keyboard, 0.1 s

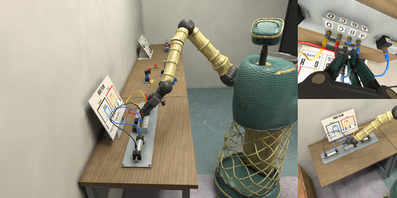R -94 763 1270, -67 74 -3, -3 -7 -100, 11. Base. Camera 1793, -4 46 89, 100 8 0

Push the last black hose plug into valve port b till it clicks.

> a1 f2 j1 x11
